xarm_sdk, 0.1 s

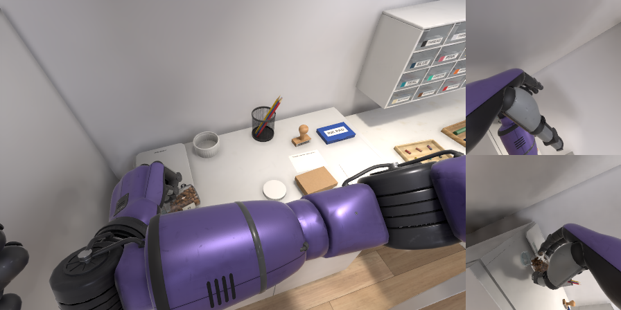R 796 -335 52, -6 -56 -82, 83 -49 27, 59, tips 27 38 218, 42 121 219, 11 123 219, -18 75 98, -39 73 89. L 560 -84 460, -3 -99 14, -100 3 0, 168, tips 26 18 216, 37 -182 218, 7 -183 219, -22 -184 213, -49 -181 180. Camera 463 -130 595, 37 -58 -73, -88 -48 -6
right.set_servo_cartesian([795.6, -335.4, 52.1, 161.6, 29.9, 49.9])
right.set_gripper_position(296)
right.move_thumb(26.9, 37.6, 217.7)
right.move_index(41.7, 121.5, 219.1)
right.move_middle(11.3, 123.3, 219.1)
right.move_ring(-17.7, 75.4, 98.2)
right.move_little(-38.7, 72.9, 89.2)
left.set_servo_cartesian([560.0, -83.7, 459.8, -0.2, -81.8, 88.4])
left.set_gripper_position(850)
left.move_thumb(26.3, 18.5, 216.2)
left.move_index(36.9, -182.4, 218.3)
left.move_middle(7.0, -183.0, 219.2)
left.move_ring(-21.9, -184.0, 212.8)
left.move_little(-49.1, -180.8, 180.0)

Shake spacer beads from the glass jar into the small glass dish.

right.set_servo_cartesian([796.1, -334.3, 53.1, 161.4, 30.9, 49.8])
right.set_gripper_position(220)
right.move_thumb(28.1, 64.7, 211.8)
right.move_index(39.5, 108.2, 216.1)
right.move_middle(10.1, 112.2, 215.4)
right.move_ring(-18.1, 76.0, 97.8)
right.move_little(-37.8, 72.8, 89.2)
left.set_servo_cartesian([560.6, -82.7, 459.5, -0.4, -81.8, 88.5])
left.move_index(36.9, -182.3, 218.3)
left.move_middle(7.0, -182.9, 219.3)
